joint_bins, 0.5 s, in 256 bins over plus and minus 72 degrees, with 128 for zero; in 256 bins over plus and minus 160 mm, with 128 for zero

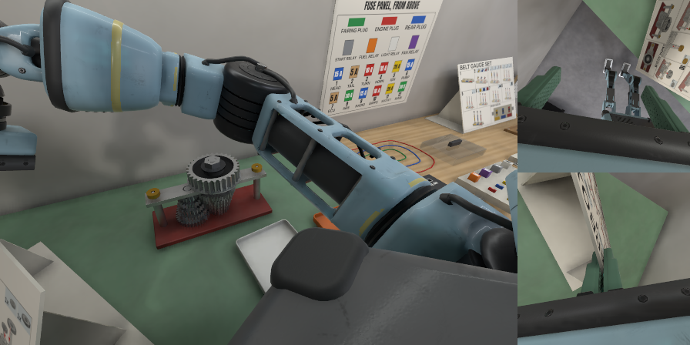R joints 125 21 -80 75 -66 83 53, 555 -19 278, -3 48 -88, -7 87 48, 3. L joints 4 144 44 95 141 -94 37, 426 261 398, 0 0 -100, 0 -100 0, 110. Torso joints 429. Base. Head -54 36. Camera 154 -71 495, 48 -65 -58, -81 -59 0

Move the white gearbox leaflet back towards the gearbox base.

125 130 133 125 136 146 93 1 128 128 128 128 128 128 128 255 128 128 128 128 128 128
